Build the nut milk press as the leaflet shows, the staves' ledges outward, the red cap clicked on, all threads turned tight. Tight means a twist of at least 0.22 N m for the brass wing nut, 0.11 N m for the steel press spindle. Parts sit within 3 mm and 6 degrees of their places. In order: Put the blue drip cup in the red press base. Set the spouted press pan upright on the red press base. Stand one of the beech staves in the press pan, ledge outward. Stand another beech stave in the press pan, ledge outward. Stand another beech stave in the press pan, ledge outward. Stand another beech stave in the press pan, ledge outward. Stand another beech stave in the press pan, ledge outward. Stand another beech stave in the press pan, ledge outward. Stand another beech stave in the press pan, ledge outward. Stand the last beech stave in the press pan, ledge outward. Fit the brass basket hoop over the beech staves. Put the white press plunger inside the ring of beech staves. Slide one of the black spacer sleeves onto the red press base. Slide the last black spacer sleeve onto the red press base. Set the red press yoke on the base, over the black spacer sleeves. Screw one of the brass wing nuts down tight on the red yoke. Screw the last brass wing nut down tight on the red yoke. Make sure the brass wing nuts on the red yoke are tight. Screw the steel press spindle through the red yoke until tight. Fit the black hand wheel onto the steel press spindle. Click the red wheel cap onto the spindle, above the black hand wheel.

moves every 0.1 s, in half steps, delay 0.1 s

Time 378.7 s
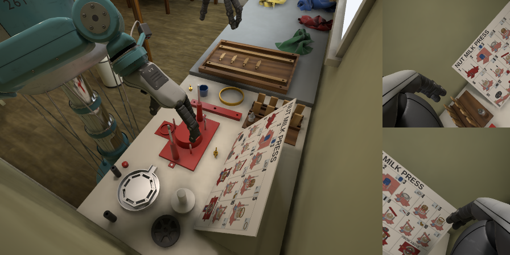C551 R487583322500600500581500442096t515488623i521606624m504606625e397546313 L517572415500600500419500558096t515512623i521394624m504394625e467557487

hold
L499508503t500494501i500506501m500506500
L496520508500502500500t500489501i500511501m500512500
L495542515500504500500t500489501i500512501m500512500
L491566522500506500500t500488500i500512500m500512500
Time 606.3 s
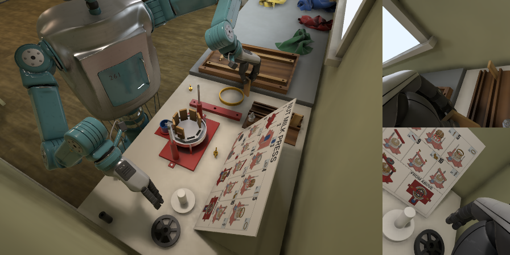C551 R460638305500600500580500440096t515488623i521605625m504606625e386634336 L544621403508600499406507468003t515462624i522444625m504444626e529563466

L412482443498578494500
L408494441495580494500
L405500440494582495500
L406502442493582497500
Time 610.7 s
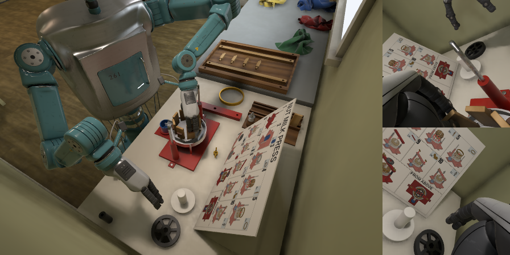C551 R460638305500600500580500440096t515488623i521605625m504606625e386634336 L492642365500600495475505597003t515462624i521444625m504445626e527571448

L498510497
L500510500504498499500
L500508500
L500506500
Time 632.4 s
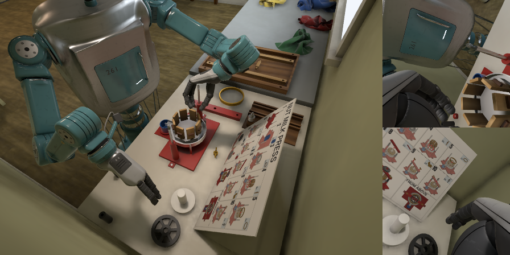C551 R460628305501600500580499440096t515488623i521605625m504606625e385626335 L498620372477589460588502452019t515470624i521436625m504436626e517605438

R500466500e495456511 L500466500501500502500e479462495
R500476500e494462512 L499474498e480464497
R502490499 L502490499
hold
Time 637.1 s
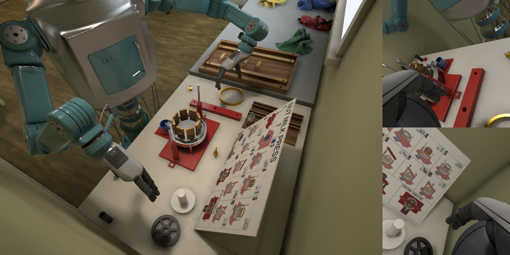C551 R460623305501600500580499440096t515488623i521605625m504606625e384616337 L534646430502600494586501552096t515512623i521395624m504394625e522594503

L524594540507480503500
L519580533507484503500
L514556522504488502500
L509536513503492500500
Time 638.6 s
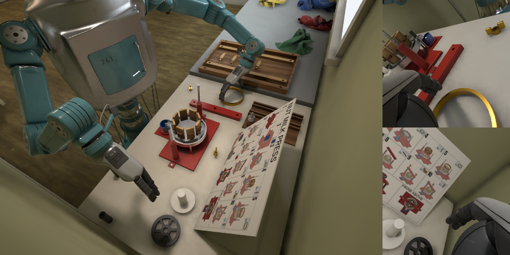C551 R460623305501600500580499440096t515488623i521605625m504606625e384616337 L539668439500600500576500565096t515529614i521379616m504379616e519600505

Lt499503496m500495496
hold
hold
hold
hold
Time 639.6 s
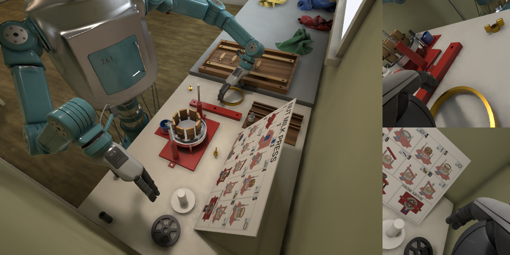C551 R460623305501600500580499440096t515488623i521605625m504606625e384616337 L539670439500600500576500565096t515532611i521375611m504374613e519601504

L502512499i500500501m501500500
L502506499t500498501i500503501m500502500
L500502500t500501500i500501500m500501500
Lt500499501i500503502
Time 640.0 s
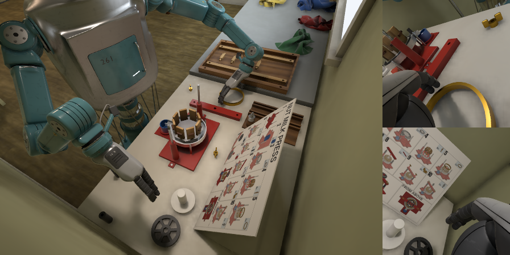C551 R460623305501600500580499440096t515488623i521605625m504606625e384616337 L539673439500600500576500565096t515529613i521377613m504377614e518603503

Lt500495503i500505503m500502501
Lt500497502i500503503m500504504
Lt500494504i500507505m500509507
Lt500490506i500510507m500511508
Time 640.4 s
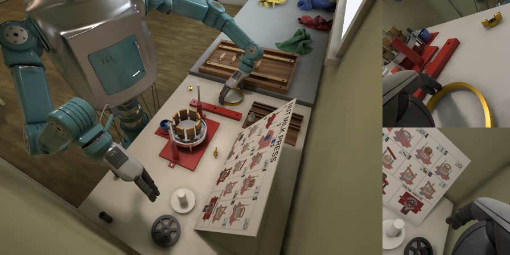C551 R460623305501600500580499440096t515488623i521605625m504606625e384616337 L539673439500600500576500565096t515526615i521382617m504380617e518603503

Li500507505m500508505
Lt500498502i500501500m500505503
Lt500498500i500508503m500502500
Lt500490502i500513504m500505500
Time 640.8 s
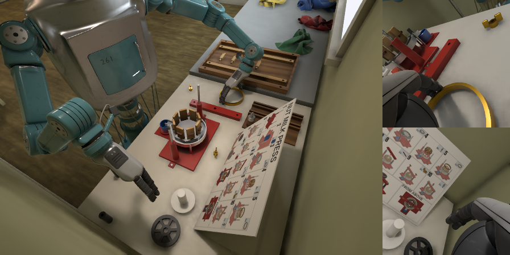C551 R460623305501600500580499440096t515488623i521605625m504606625e384616337 L539673439500600500576500565096t515523618i521386620m504388623e518603503

Lt501482505i500516505m500507500
hold
Lt500485505
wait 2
L499494498
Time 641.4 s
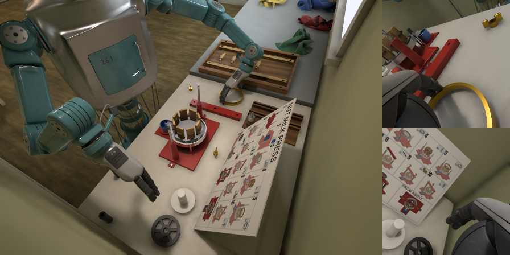C551 R460623305501600500580499440096t515488623i521605625m504606625e384616337 L539673439500600500576500565096t516521618i521388621m504389622e518603503

L498484497
L493460490500502500500
L484436482500504500500
L476410470500506500500
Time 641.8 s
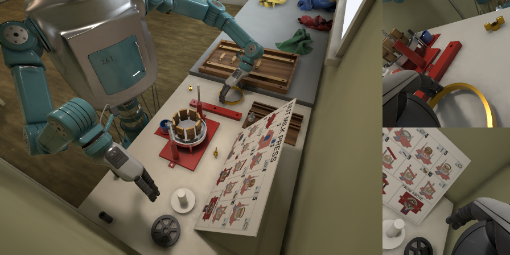C551 R460623305501600500580499440096t515488623i521605625m504606625e384616337 L538669438500600501577500564096t516521618i521388621m504389622e519601504

L470394462500506500500
L466384460498506501500
L465382459498508501500e517470483
L464382457500508500500e519472472
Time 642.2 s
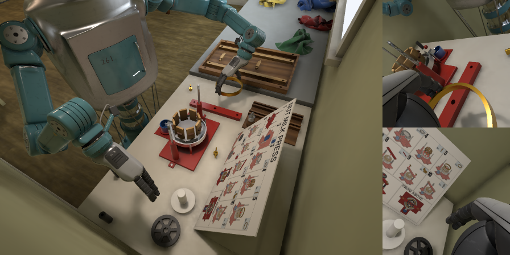C551 R460623305501600499580499440096t515488623i521605625m504606625e384616337 L532648431501600500579499561096t516521618i521388621m504389622e521595505

L463384455501508502500e519480462
L459390453500508503500e518486450
L458400449498510501500t499484504i499514504m501506501e518486440
L448422439500512500500
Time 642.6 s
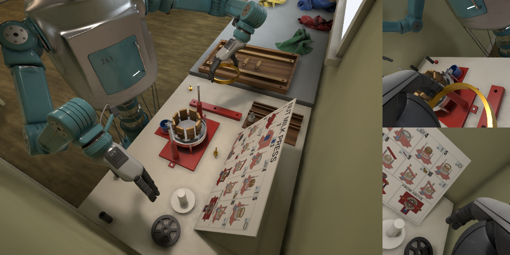C551 R460623305501600500580499440096t515488623i521605625m504606625e384616338 L524624421500600500583500556096t516521618i521388621m504389622e525591497

L437446427500514500500
L427470412500514500500
L421488404500516500500
L419498401500518503500
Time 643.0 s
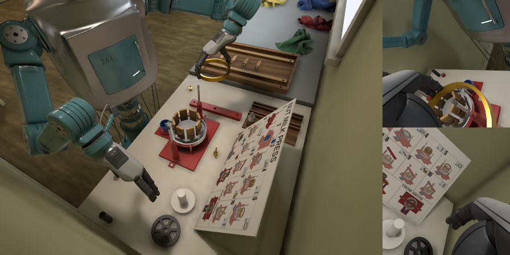C551 R460623305501600499580499440096t515488623i521605625m504606625e384616338 L509611403501600501589499546096t516520619i521387620m504388622e527591472

L419502401498518501500t498486504
L425512409498516501500e474500403
L432526423498514501500
L453554445500510500500
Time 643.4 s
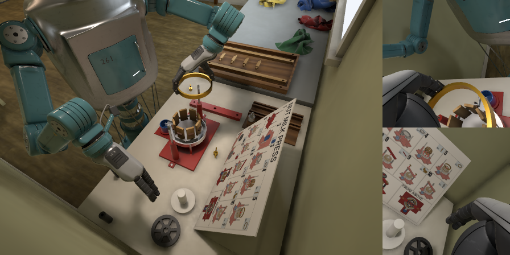C551 R460623305501600499580499440096t515488623i521605625m504606625e384616338 L494612385500600501593500536096t515520619i521387620m504388622e523591455

L470580465499506498500
L487594485
L496590495
L500568500498500501500
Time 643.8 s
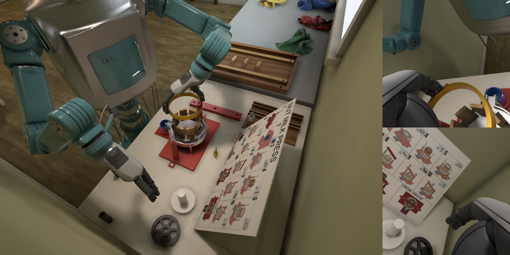C551 R460623305501600500580499440096t515488623i521605625m504606625e384616338 L487627377501600501595499531096t515520619i521388620m504388622e518598448

L500542500
L501520502
hold
L500498500
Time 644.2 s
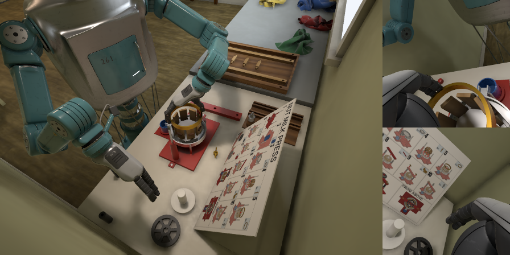C551 R460623305501600500580499440096t515488623i521605625m504606625e384616338 L487638377500600500595500531096t515520619i521388620m504388622e516603450

Lt500486504i498515505m501508502
hold
hold
hold
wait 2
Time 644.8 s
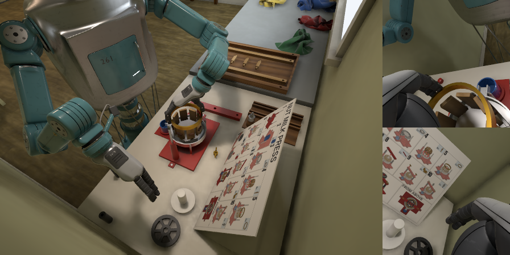C551 R460623305501600500580499440096t515488623i521605625m504606625e384616338 L487638377500600500595500531096t516520619i521387621m504388622e516603450

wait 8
L500500500
L500504500
L500510500
L500510500
L500510500
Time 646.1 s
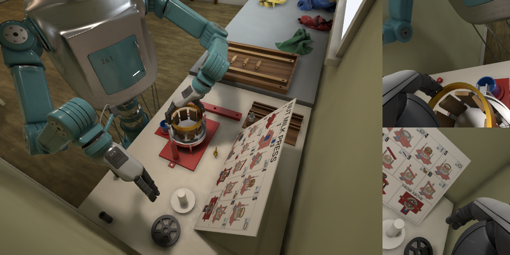C551 R460623305501600500580499440096t515488623i521605625m504606625e384616338 L487639377500600500595500531096t516520619i521387621m504388622e516603450

L500510500
L500512500
L500512500
L500510500
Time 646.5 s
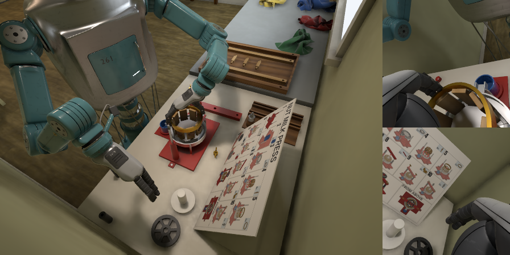C551 R460623305501600500580499440096t515488623i521605625m504606625e384616338 L487642377500600500595500531096t516520619i521387621m504388622e516605450

L500510500
L500510500
L500510500
L500510500
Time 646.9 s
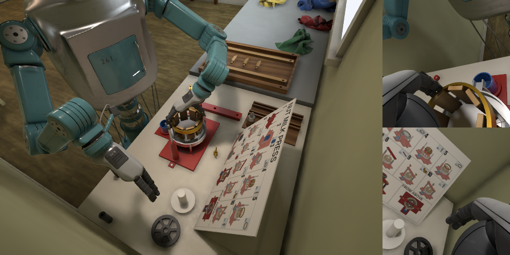C551 R460623305501600500580499440096t515488623i521605625m504606625e384616338 L487644377500600500595500531096t516520619i521387621m504388622e515605450

L499510498
hold
hold
hold
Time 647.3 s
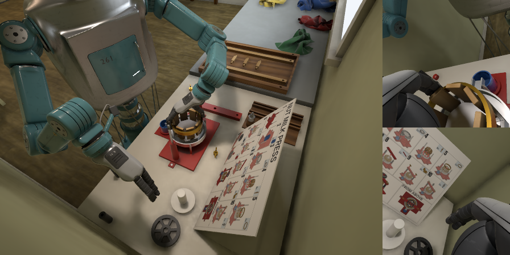C551 R460623305501600499580499440096t515488623i521605625m504606625e384616338 L487646376500600500595500531096t516520619i521387621m504388622e515606450

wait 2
L500502500t503490504i499512504m500506501
Lt499497501i500504501m500502500
Lt499500500i500499500m500499500
Lt499500499i500498499m500498499
Lt497501499i500498499m500498499
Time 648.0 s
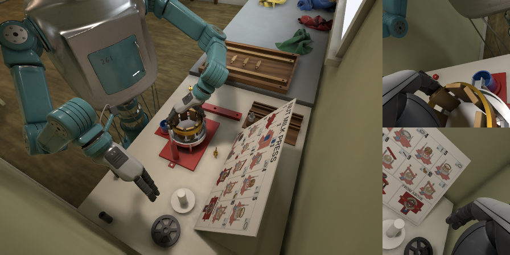C551 R460623305501600500580499440096t515488623i521605625m504606625e384616338 L487646376500600500595500531096t516522618i521386620m504388622e515606450

Lt500502498i500499498m500498498
Lt502505496i500494495m500494495
Lt501507495i500494495m500493495
Lt499504497
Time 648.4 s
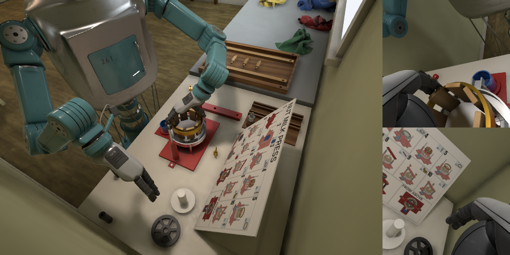C551 R460623305501600500580499440096t515488623i521605625m504606625e384616338 L487646376500600500595500531096t516524616i521383618m504384620e515606450

Lt498500499
Lt499498501
hold
Li500501501
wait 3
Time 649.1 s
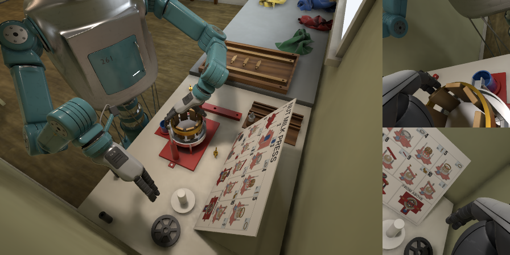C551 R460623305501600500580499440096t515488623i521605625m504606625e384616338 L487646376500600500595500531096t515527614i521380615m504379616e515606450

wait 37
L500490500
L500476500
L500452500
L500430500e515464494
L502408499
